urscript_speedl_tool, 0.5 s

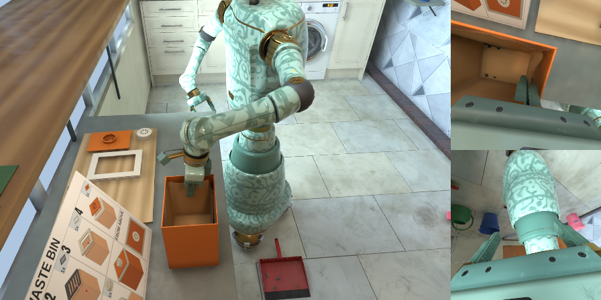R -97 983 1494, 50 77 -40, 63 -1 78, 110. L -97 674 631, -17 99 -2, -9 0 100, 2. Base. Camera 1672, 0 64 77, 100 -1 0

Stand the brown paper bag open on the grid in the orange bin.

speedl(in_tool([0.000, 0.000, 0.000, 0.00, 0.00, 0.00]), a=5) # right
rq_move(0) # right
speedl(in_tool([0.000, -0.008, 0.001, 0.00, 0.00, 0.00]), a=5) # left
rq_move(228) # left
set_base([0.000, 0.000, 0.000])
